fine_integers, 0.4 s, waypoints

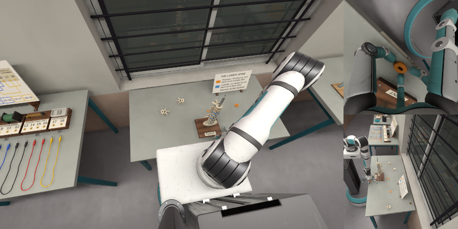R 245 -231 -2, 0 0 -100, 12 99 0, 44, tips 0 -30 132, 108 -35 133, 17 24 132, -18 24 132, -112 -36 130. Base. Camera 5 175 981, 47 -8 -88, -16 -99 0
24474,-23070,-164,-1910,-31351,15,4374,0,-3019,13161,10803,-3533,13350,1748,2388,13155,-1759,2409,13152,-11184,-3613,12998,0,0,0

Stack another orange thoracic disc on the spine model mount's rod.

24531,-23136,-290,-1925,-31350,41,3405,0,-2545,13042,10103,-3295,13929,1478,1962,13041,-1495,2064,12978,-10414,-3357,13660,2,-10,0
